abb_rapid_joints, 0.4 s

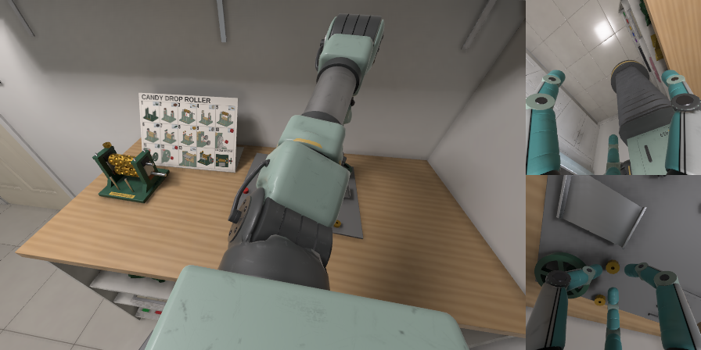R joints 27 121 -119 82 -13 41 74, -90 -727 59, -1 0 -100, 99 -13 -1, 38, tips 0 -27 146, 23 14 146, -24 13 146. L joints 129 10 -94 75 -99 129 -69, 452 11 433, 0 0 -100, 0 -100 0, 142, tips 0 82 147, 71 -41 147, -71 -41 147. Torso joints 399. Base. Head -80 42. Camera 38 -85 581, 13 -73 -67, -98 -18 0
T_ROB_R: MoveAbsJ [27.0,121.1,-119.3,81.7,-13.2,41.1,74.4], vmax, fine, tool0;
T_ROB_R: g_MoveTo 38.1;
T_ROB_R: Set_thumb [0.0,-27.0,146.3];
T_ROB_R: Set_index [23.4,13.6,146.2];
T_ROB_R: Set_middle [-23.7,13.2,146.2];
T_ROB_L: MoveAbsJ [129.1,10.1,-93.9,74.7,-99.4,128.7,-68.7], vmax, fine, tool0;
T_ROB_L: g_MoveTo 142.1;
T_ROB_L: Set_thumb [0.0,82.0,146.6];
T_ROB_L: Set_index [71.1,-41.0,146.5];
T_ROB_L: Set_middle [-71.1,-41.0,146.5];
Set_torso [399.0];
Set_base [0.0,0.0,0.0];
Set_head [-79.9,42.1];

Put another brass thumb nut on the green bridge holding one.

T_ROB_R: MoveAbsJ [31.0,117.2,-123.6,80.3,-10.8,37.5,74.4], vmax, fine, tool0;
T_ROB_R: g_MoveTo 38.0;
T_ROB_R: Set_thumb [0.0,-26.2,146.4];
T_ROB_R: Set_index [23.5,13.6,146.2];
T_ROB_R: Set_middle [-23.1,13.3,146.3];
T_ROB_L: MoveAbsJ [129.1,10.2,-93.9,74.8,-99.4,128.7,-68.7], vmax, fine, tool0;
Set_base [0.1,0.0,0.0];
Set_head [-79.8,42.1];
